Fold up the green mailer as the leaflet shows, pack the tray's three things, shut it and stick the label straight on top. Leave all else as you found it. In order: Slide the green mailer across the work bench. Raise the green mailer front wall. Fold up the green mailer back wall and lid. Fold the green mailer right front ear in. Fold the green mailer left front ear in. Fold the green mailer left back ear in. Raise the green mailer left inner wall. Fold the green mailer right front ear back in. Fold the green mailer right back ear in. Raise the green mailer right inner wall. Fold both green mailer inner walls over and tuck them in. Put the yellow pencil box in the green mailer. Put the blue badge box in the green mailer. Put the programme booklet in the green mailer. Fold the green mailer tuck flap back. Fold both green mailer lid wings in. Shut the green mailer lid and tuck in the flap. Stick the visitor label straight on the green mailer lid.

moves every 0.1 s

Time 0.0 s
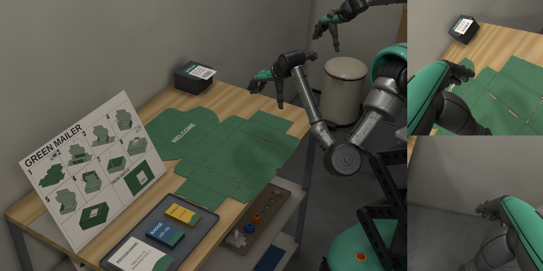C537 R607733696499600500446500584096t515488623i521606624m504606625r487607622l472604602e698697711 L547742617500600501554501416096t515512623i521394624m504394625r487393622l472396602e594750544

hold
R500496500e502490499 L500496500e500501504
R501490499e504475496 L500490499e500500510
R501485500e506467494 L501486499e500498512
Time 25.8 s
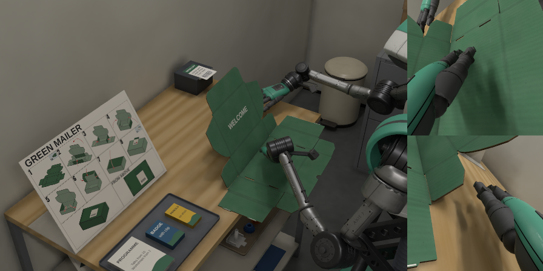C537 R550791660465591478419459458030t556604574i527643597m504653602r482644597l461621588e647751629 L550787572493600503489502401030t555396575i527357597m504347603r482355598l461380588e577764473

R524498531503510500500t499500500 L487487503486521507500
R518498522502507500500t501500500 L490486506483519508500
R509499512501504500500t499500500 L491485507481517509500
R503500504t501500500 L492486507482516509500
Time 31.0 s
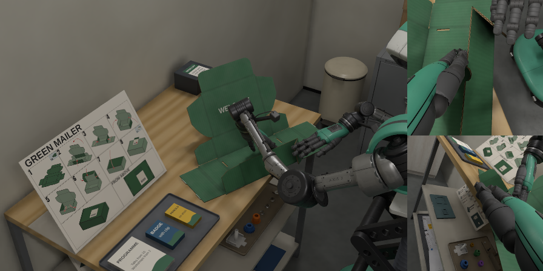C537 R589784584474593475410468471030t555604574i527643597m504654602r485652588l470618592e700769584 L540781578510589455455464419022t540391573i530358598m520351605r481353595l460379588e557744508

R480514509501501493500r496492511l489507490 Lt514504500m503512510l500501500e501497509
R484515508500501492500r496489514l488506491 Lt515505501i497499499m499509509
R488515507r495489514l489505490 Lt520506501i497499500m497508508r501503503l500498497
R491514506498500489500r494490512l484504491 Lt524507502i497499499m495507508r501503504l499496495
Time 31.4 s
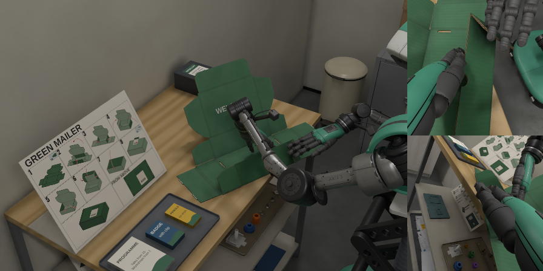C537 R586785586471593478410465472030t555604574i527643597m504654602r484652588l470621587e697770585 L540781578511588454456463418023t535391573i529354594m521352606r482354595l461381590e556743509

Rr494490512l483504489 Lt528509501i496501500m493507508r501504504
Rr495488514l482505490 Lt531509501m491506507
Rr496486516l484505492 Lt534511501i497503503m490506507r501504504
Rr497485517 L506515494t538512500i497502502m488503504
R495512505497499488500r498484518l480505492 Lt539513500m487504505r502504504
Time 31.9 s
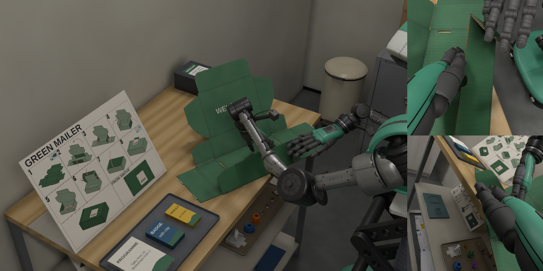C537 R585785586471593478410466472030t555604574i527643597m504654602r481651588l469621584e697770585 L540781578511588454456463418023t534392574i528355593m520353607r482354596l460380589e556743509

R498509503497499489500r498483518l479508489 Lt539514499m485502503r502504505
R504506501496498490500r498483519l480506492e492503504 Lt541514499m483503504
R511503498496497491500r499482520l480506491 Lt539515499m481501502r502506507
R515503497496497492500r500482519l480502493 Lt535515499m480502503r503504505
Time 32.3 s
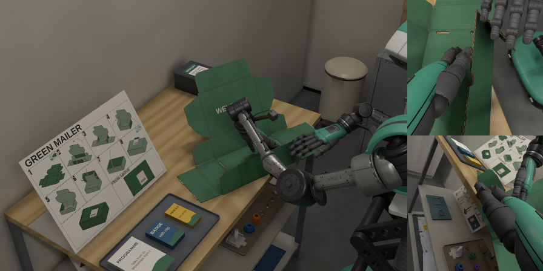C537 R587784584471593477411465470030t555604574i527643597m505654602r481648593l459627579e699770584 L540781577512588454454464419026t551394574i528355593m517351606r482354596l460380588e556744508

R519504495496497495500r499483515l500497504 L504515496492506504500t515509498m483502501r502504506
R518502495497497498500r501497503l507496508 L504514497493505506500t492496501m483502502e497496498
R516503495498498499500r502501500l509497507 L506514497495504509500t485492502i500500501m483503502r502504505e496497492
R514505495498498500500r502505496l507499504 L506514497497504512500t485492502i501500501m484505504r503507507
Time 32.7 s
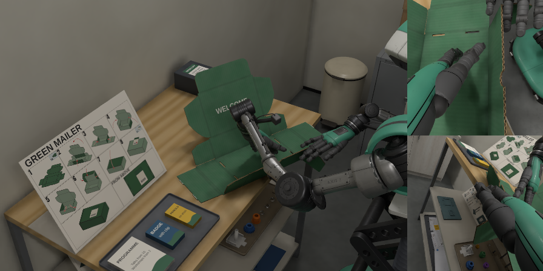C537 R596785581476593473412467467030t555604574i527643597m504654602r481632610l455623583e706767583 L541781576505591458452466420034t567402574i526357595m509348603r483356599l460379588e555744504

R512506496r501505496l505499502 L506515498499504513500t491496501m483504504r502503502
R513507496499498500500r500508493 L504514498499503512500t494498500i501500501m484505504r501501500
R517507494499497500500r500509492l502499501 L503513498497502509500t496498500i500500501
R515506494499497500500r500507493l502500501e514491494 L501512499495501507500m489505504r499497497
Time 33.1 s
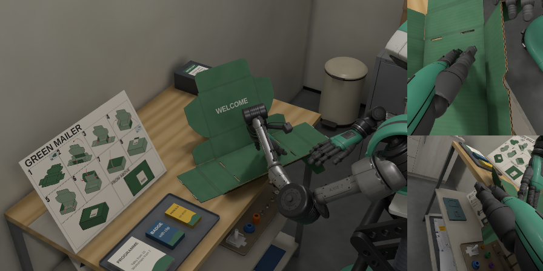C537 R602788578476592471413466464030t555604574i527643597m504654602r482641602l459623585e713762581 L542782576491594468453467418030t557397574i527356596m500346601r484359601l460379588e556747496

R507504498r500504495l502501500e506496495 Lm490506505r498497497
Rr500501499l501500501 L499510500m494505505r498497497
Rr500499500 Lm495505506
R499501501l499500500 Lm496505506r500499499
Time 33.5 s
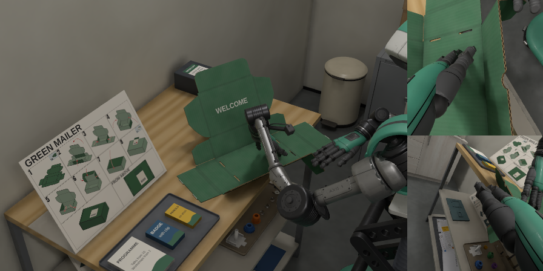C537 R604788577476592470413466463030t555604574i527643597m504654602r482643600l461623585e714761580 L542783576488594469452467418030t556396574i526357597m498346600r482356598l460379588e556747495

Rr500502497l499499500 Lm497506507
Rr500503497l499499501
R499494504501498499500l500500499 Lm498506507
R500481508502494499500l500501499 Lm496506507
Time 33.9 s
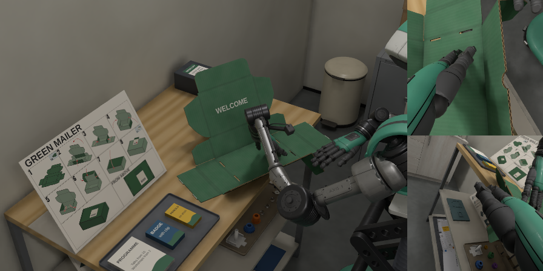C537 R604788577477593470414466462030t555604574i527643597m504654602r482645597l460622586e714761581 L542783576488594469453467418030t556396574i526357597m499345600r482355597l460379588e555747495

R499473516502491498500 Lm497506506
R497473523503490497500 Lm498507508
R494476532505489495500 Lm498510510
R491480541508487494500 Lm499511510l500501500
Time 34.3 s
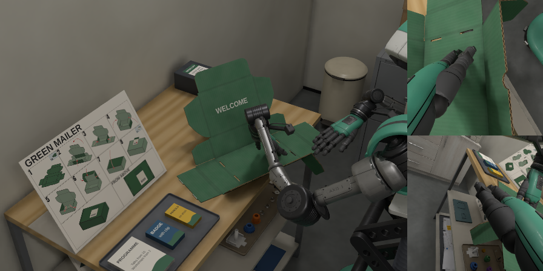C537 R604776586485595473419472448030t555604574i527643597m504654602r482645598l460623585e706765597 L542782576488594469453467418030t556396574i526357597m499346602r482355597l460379588e555747496

R489483547509487492500e458499556 L499511499492499502500m500506506
R489485550510488491500e458492552 Ll500498497
R489488550511490490500 Lm501506506
R488491550513492489500 Lm501506506
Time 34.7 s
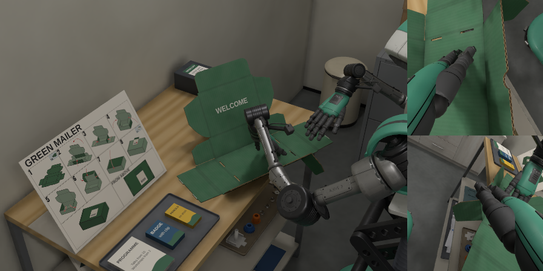C537 R600770606501599486428491432030t555604574i527643597m504654602r482645598l460623585e688762619 L542783576489594469453467418030t556396574i526357597m501346600r482355597l461380589e556747495

R487495551514495488500e469474544 L501510499m502507507
R487498551516497487500e475467542 Ll499497496
R487505547515498488500e479466536 Lm502507508
R486514540514499489500e480476523 Lm503506507
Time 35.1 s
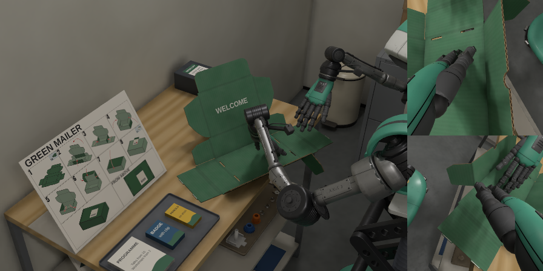C537 R596769628519598508433519429030t555604574i527643597m504654602r482645598l460623585e676749636 L542783576489594469454467418030t556396574i526357597m503345600r482355597l461380588e556747495

R488523531511499491500
R490526520507499494500
R493526511504499497500 Lm503508509
R497523505
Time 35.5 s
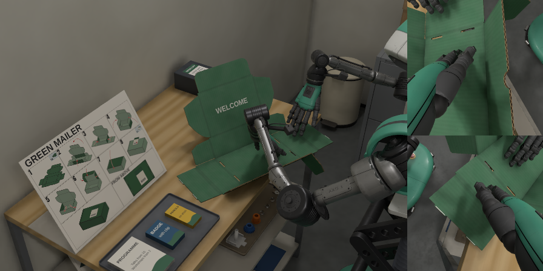C537 R592779637529594519436534431030t555604574i527643597m504654602r482645598l460623585e670747638 L541783576489594469454467417030t556396574i526357597m503345599r482355597l461379588e555747495

R500518502
R500512501 Lm503508510
R500510504m499499501 L504510500m503509510
R498508509 L508510501m503509510
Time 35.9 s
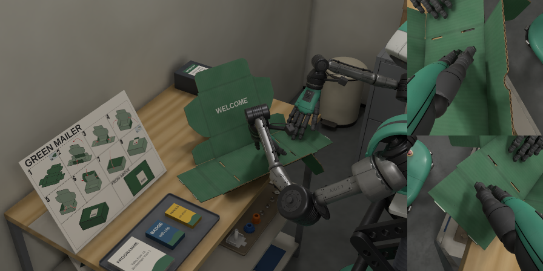C537 R592783638527595519436532431031t555604574i527643597m506656599r482645598l460623585e672748638 L542782576489594469455467417030t556396574i526357597m503346601r482355597l461379588e556747496

R497507512 L512511502m504509509
R497505514m496496505r500501499 L513512503
R497504515m495495506 L514513503m507506506
R497504515m493495507r498501499 L514513503m507505505
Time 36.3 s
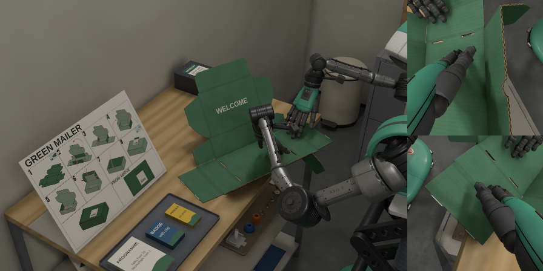C537 R591784642526595519437532429032t555604574i527643597m512658596r483646596l460623585e670747638 L545782577489595470456468416028t556396574i526357597m498350605r482355597l460379588e556748496

R496504513m491494507r498499500 L513513503m509504505
R496504512m489493509r498499501 L512512502m511504505
R495504512m488493509r499499500 L513512502m513503504
R495504511m487493509r500498502 L512512502m514503505
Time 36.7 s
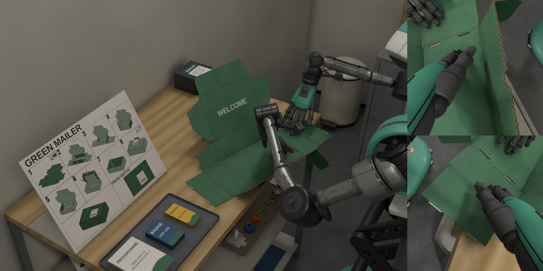C537 R590784647526595519437531429031t555604574i527643597m513656597r482646596l460623585e668746639 L549782578489595469457468416029t556396574i526357597m496349603r482355597l460379588e557749496

R495504509m485492510 L511512501m515503504
R496505507m484492509r501499501 L509512501m516503504
Rm483491510 L506512500m517505505
R498506501m483491509 L502512499m518505505
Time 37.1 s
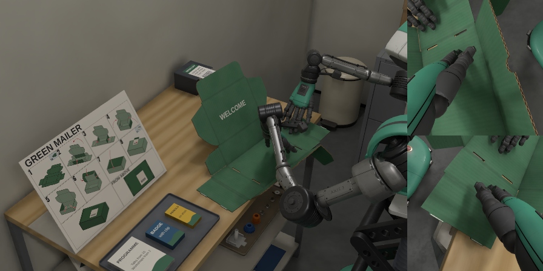C537 R589783648526595518437531428030t555604574i527643597m512654600r482644598l460623585e667746639 L551782579489594469457467416029t556396574i526357597m498347603r482355597l460379588e558749497

R499506500m482491509 L500512498m518505505l500501501
Rm482492508 Lm518504504l500498497
Rm482492508 L503511499m519505504
Rm481492507 Lm519505504
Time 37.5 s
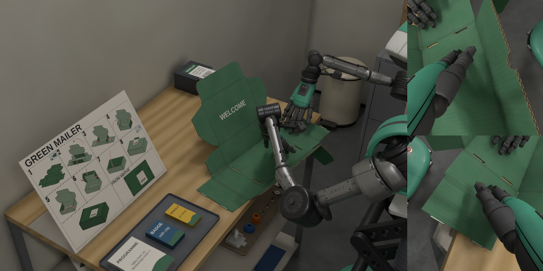C537 R589783648525595518437530428029t555604574i527643597m509653602r483644598l460623585e667746639 L550783579489594469457467416030t556396574i526357597m502345600r482355597l461380589e557749497

Rm481492507 Lm519506504
R499507503m480492506 L505506500m519507506
R499507503504504496500m481492506 L505498501m515509508
R500507504m481492505 L501490498m513509508
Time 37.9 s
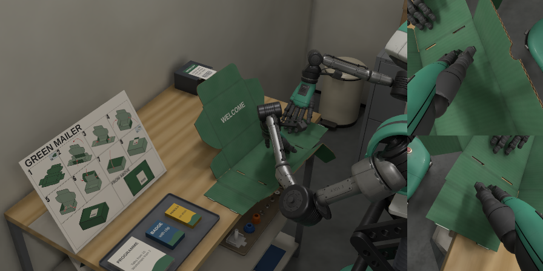C537 R589783648525595518437530428030t555604574i527643597m503653602r483644598l460623585e668746639 L551782579489593466456465417030t556396574i527357597m515345600r482355597l461379588e557749498

Rm484492506 L493482492m508509508
R501506503m486490508 L483481484m500503504
Rm491490509r500499501 L474486477499501500500m492498499
R501506502m493490510 L467495472500502499500m490497498
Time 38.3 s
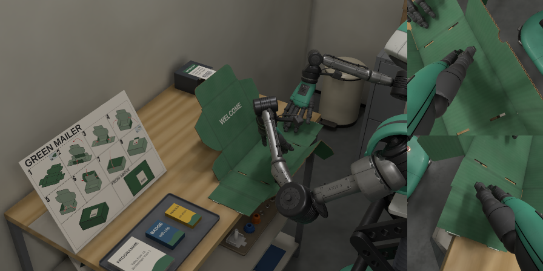C537 R589783648525595518436530429031t555604574i527643597m494655599r482644598l460623585e668746639 L547776574487592463454462420027t556396574i529358598m517351606r482355597l461379588e554746495

Rm495489511 L463501469501502498500m492498498
Rm497490511 L461505469501502498500m493498498
Rm498489511 L460505469501501499500
R501506502m499490510 L465507472501501499500
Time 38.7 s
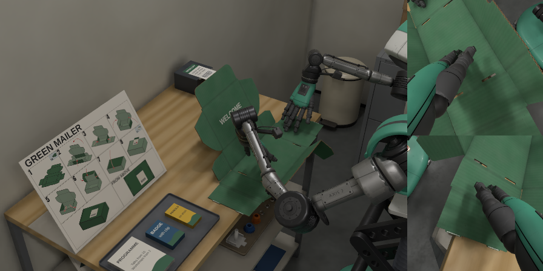C537 R589783649525595518436530429031t555604574i527643597m494655600r482643599l460623585e668746639 L529776559488593466451465420029t556396574i526357597m506347603r482355597l461379588e552743485

Rm499490511r501502499 L474511479501501499500m499499499
Rm500490511 L484515487
Rm501489511 L492517493
Rm501490511 L496516497
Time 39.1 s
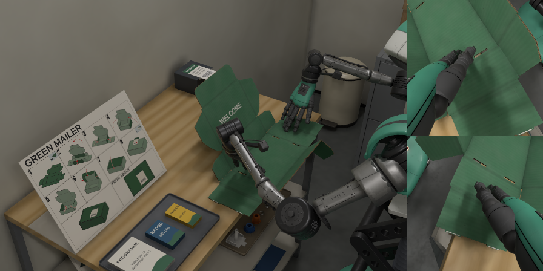C537 R589783649525595518436530430031t555604574i527643597m496655600r483645597l460623585e668746639 L522780552488594467450466420030t556396574i526357597m505346602r482355597l461379588e552743480

R501506501m503490510 L497513498
R500506502m504489511 L500511497
R499506502m505488512 L505509496m498503504
R498506503m503487512 L509507495m498504505
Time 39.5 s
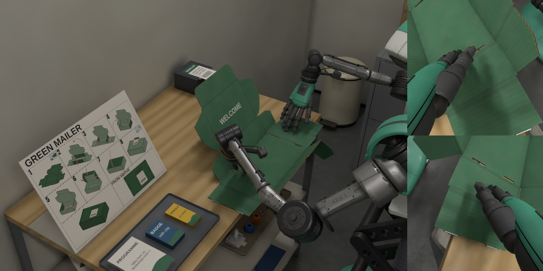C537 R588783649525595518435531431030t555604574i527643597m500654600r483645597l460623585e667746639 L521784550489595470451469419032t556396574i526357597m504342597r482355597l461379588e553744478

R497506503m504487512 L512506494m500506507
R497506503m503487512 L513506494m503507508
R497506503m502487512 L514506493m504506508
R497507503 L512506493m506506508l500501501
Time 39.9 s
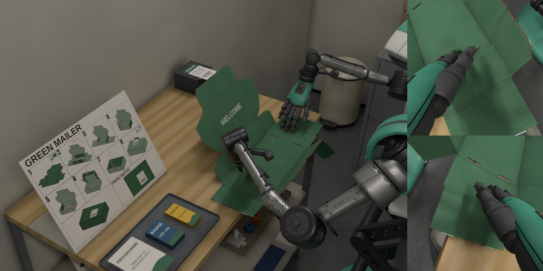C537 R586783650525595518435530430029t555604574i527643597m507652602r483645597l460623585e665746639 L525784549489595471452469418031t556396574i526357597m497343597r482355597l461379588e555745473

R498507502m498488511 L509506494m508507508l499498497
Rm497489511 L506506497m510508510
R502507500 L502506499m511508511
Rm496489511 Lm511509512
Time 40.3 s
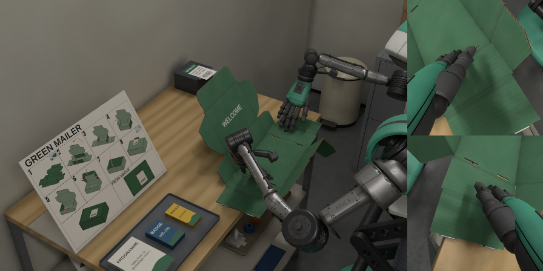C537 R585783650525595518435530430029t555604574i527643597m509651603r483645597l460623585e664745639 L528784547489595471452469418031t556396574i526357597m496343596r483355597l461380588e555745472

R502507500m495488512 L501506500m512511513
R502507500m494489511 Lm512512514
L502506499m512513514
Rm493491509 Lm513513514
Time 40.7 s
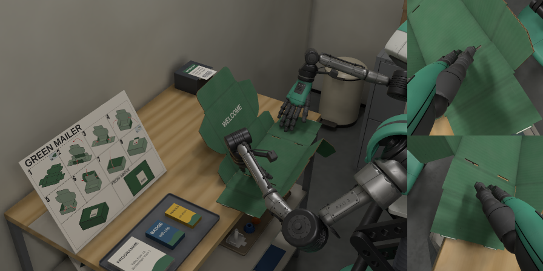C537 R586783650525595517435530430029t555604574i527643597m508651604r483645597l460623585e665745639 L527784548489595471452470418031t556396574i526357597m499343598r483355597l460379588e555745472

Rm492491509 Lm513513514e495494501
Rm492492509 Lm514514514e491486498
L501507497m513515514e488480496
Rm492492508 L501508496e488478496
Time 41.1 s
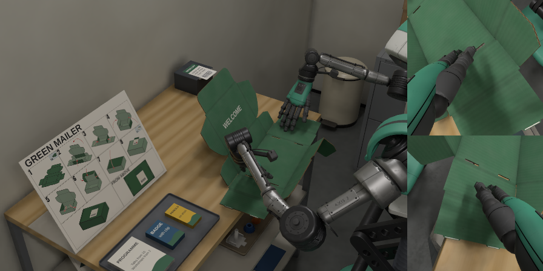C537 R586783650525595518435530430030t555604574i527643597m506653603r483645597l460623585e665745639 L527783548489595472452470418030t556396574i526357597m507345600r483355597l460379588e553740470

Lm509515514e488478497
Rm493487512 Lm508515514e489479498
Rm493489510 L498508497
L495508499m507516515e494494508
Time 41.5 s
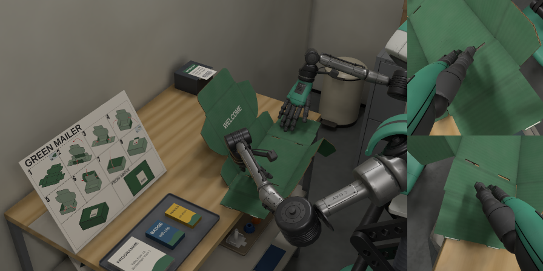C537 R586783650525595518436530430029t555604574i527643597m505653603r483645597l460623585e665745639 L527783548489595472452470417030t556396574i526357597m508345600r483355597l460379588e549733467

R500504500m493491508 L493508500
R499499499 L493507500m505517515
R496491496503499496500m493492507 L494507499m500517516
R493481491503497496500 Lm497517516
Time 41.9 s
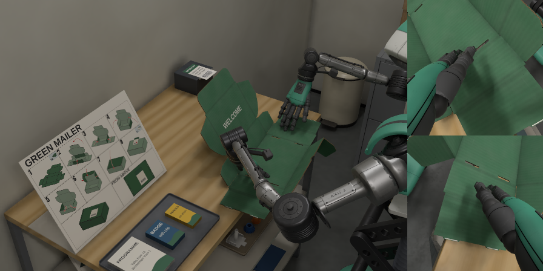C537 R586781649526595519437532429027t555604574i527643597m500648607r483645597l460623585e664745639 L525783550490595472450470418030t556396574i527357597m515346600r483355597l460379588e548732470

R486475480503493498500m497495504 Lm494517517l500501501
R480475470503489501500m505506495e481491502 Lm493517517l500498497
R476485461503489503500m507508493e482493500 Lm492518517
R474497455503490505500m506508493e483501494 Lm492518517
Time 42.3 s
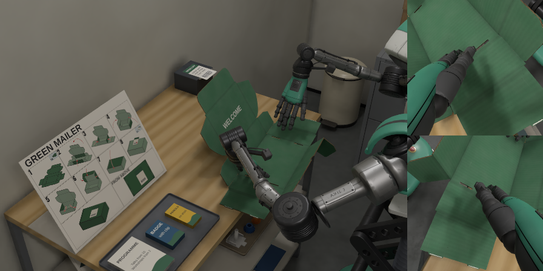C537 R578772638522594526446534423028t555604574i527643597m502650606r483645597l460623585e656742640 L525783550490595472450471419030t556396574i527357597m514346600r483355597l461380589e548732470

R473505451504491506500m503504496 Lm491518517
R472506451504492507500 Lm490518517
R473508454503493506500 Lm490518517
R476511459502495504500 Lm489518517
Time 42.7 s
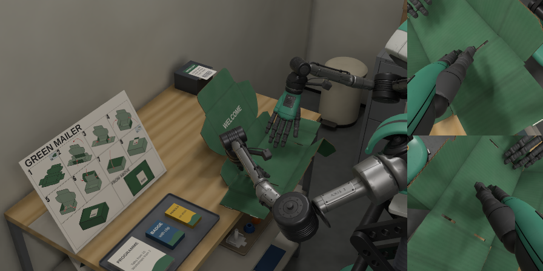C537 R567774618510594533453534419030t555604574i527643597m504654602r483645597l460623585e648746634 L525783550490595472449471419030t556396574i526357597m511346601r483355597l461379588e548732470

R481515468502497503500 Lm489519517
R485519477 Lm489519517
R492521487 L497507497m488519517
R498519497 L498506498m490519516
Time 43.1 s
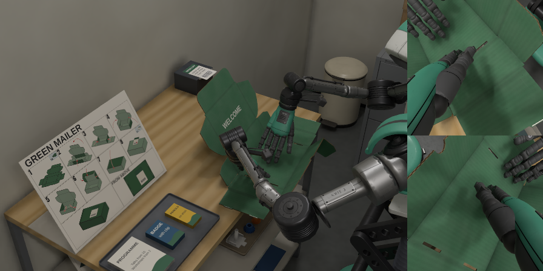C537 R561781607507593536454535418030t555604574i527643597m504654602r483645597l460623585e644749629 L525783550490596472448471419029t556396574i526357597m509347602r483355597l461379588e548732470

R500517503m500501499 L499499499m489519516
R502519504 L500492499494497502500m489518515
R502517504m501498503 L506481495496495500500m491516513
Rm502495506 L516470488499493498500m495512509
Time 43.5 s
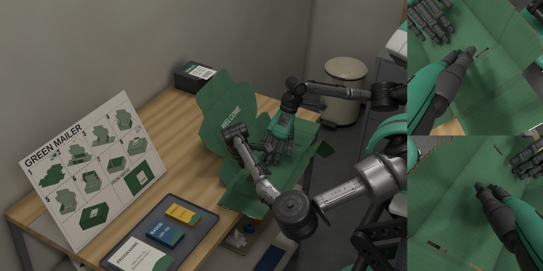C537 R561785608504595532453530417034t555604574i527645595m503659594r483645597l460623585e647750629 L526780550490595470450469419023t556396574i526357597m499360614r483355597l461379588e547730469

Ri499498503m502494508 L527468483503491496500m503495497
R501510500505500495500m502492509 L533473480507490494500m507486489
Ri499497504m502491511 L539482478510490492500m507485488
Ri499496504m502490512 L545491477513490491500m504490491
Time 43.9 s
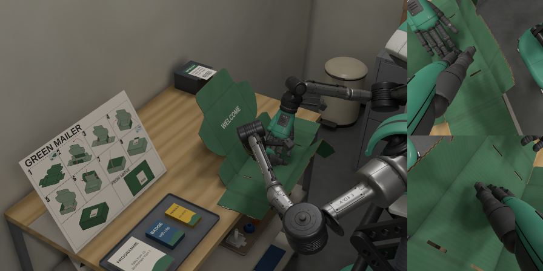C537 R561786608503595530453528416034t555604574i527645595m503659594r483645597l460623585e647751629 L541767541501598478460481410026t556396574i526357597m503354609r483355597l461379588e552726453

Rm502488514 L548499480514490490500m502493493
Rm503488514 L550505485515491490500l500501501
Ri499497503m503487514 L549512493515493490500m500497497l499498497
R502510502i499497503m503487515 L549518500516496491500
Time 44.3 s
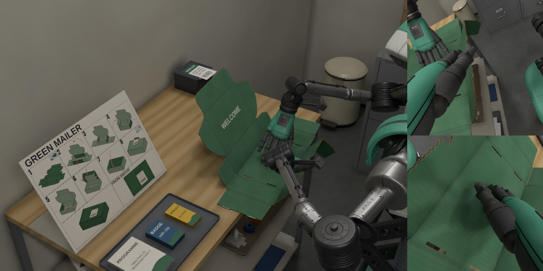C537 R561785608503595530453528416032t555604574i527643596m503658596r483645597l460623585e647751629 L562768536515599500471504405029t556396574i526357597m505347603r483355597l461380589e564713433

Ri499497504m503487515 L547523506515496492500
Ri499498503m504486515 L546525510514496493500
Rm504486516 L542528515512495495500
Rm504485516 L538530521509493497500
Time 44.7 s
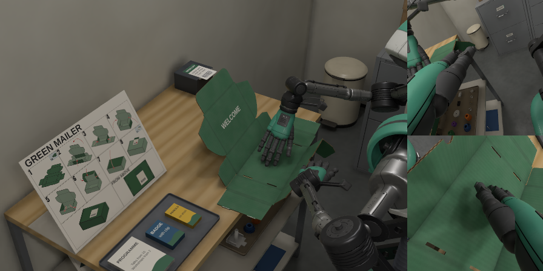C537 R561785608503595530453527416032t555604574i527643597m503657597r483645597l460623585e647751629 L582779541522595521478526406030t556396574i526357597m504346602r483355597l460379588e567712430

Rm504486515 L534530525506491498500
Rm504485516 L530529529504491499500
Rm504484517 L526527532503492499500
Rm505483517 L523525535503493500500
